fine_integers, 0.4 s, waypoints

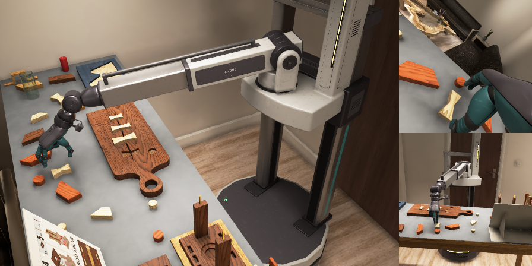R 837 -345 69, -1 1 -100, 99 -16 -1, 79, tips 15 0 122, 24 94 122, 6 94 123, -9 31 79, -18 33 71. Base. Camera 1115 834 1018, -50 -61 -61, -77 64 -2
83652,-34455,6924,-23884,-20280,-4,7867,1481,46,12218,2376,9408,12189,640,9418,12318,-856,3133,7862,-1849,3250,7087,0,0,0

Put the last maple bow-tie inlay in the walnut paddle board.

83643,-33667,4177,-23885,-20278,-6,7860,1490,142,12216,2375,9309,12260,639,9415,12316,-854,3105,7808,-1805,3283,7126,2,-17,0
